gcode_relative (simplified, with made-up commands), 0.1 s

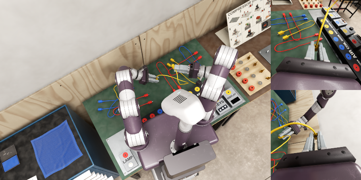R 335 -159 363, 54 84 -2, 7 -2 100, 15. L 420 -63 130, -31 -78 -54, -93 36 1, 15. Base. Camera -226 148 1554, 40 -3 -91, -34 -93 -12

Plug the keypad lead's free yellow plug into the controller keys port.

T1 G91 G1 X0.0 Y0.0 Z0.0 A0.0 B0.0 C0.0 S0.0
T2 G91 G1 X0.0 Y0.0 Z0.0 A0.0 B0.0 C0.0 S0.0
